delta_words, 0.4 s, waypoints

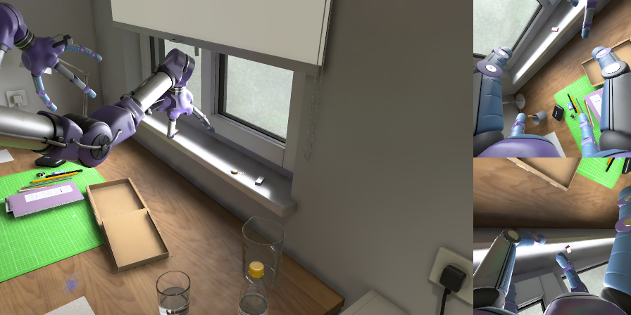R -212 438 1181, -18 89 43, -7 -44 89, 38, tips 0 -32 176, 143 0 160, 0 26 175, -143 0 160. L -522 286 1175, 40 73 56, 71 14 -69, 195, tips 0 110 179, 110 0 179, 0 -110 179, -110 0 179. Camera 523, 2 42 91, 100 -4 0

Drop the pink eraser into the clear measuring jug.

R left 30 up 9 away 41 tipaway 1 cw 25 tipleft 11 open 12t500497502i502500499m500509504r498500499
